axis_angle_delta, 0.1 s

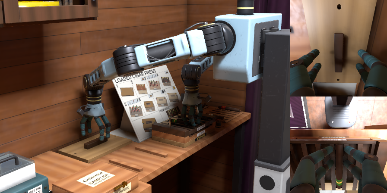R 284 -35 71, -4 0 -100, 0 100 0, 24, tips 19 -20 131, 19 20 131, -19 19 131, -19 -20 131. L 552 294 57, 0 0 -100, 100 -1 0, 85, tips 19 51 131, 19 -51 131, -19 -50 131, -19 51 131. Base. Camera -542 1417 617, 58 -78 -25, -80 -60 -1

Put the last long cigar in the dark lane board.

right position: 0.0 0.0 0.3; gripper: 2.4; thumb: 0.0 0.0 0.0; index: 0.0 0.0 0.0; middle: 0.0 0.0 0.0; ring: 0.0 0.0 0.0
left position: 0.0 0.0 0.0; gripper: 8.6; thumb: 0.0 0.0 0.0; index: 0.0 0.0 0.0; middle: 0.0 0.0 0.0; ring: 0.0 0.0 0.0
base: 0.0 0.0 0.0
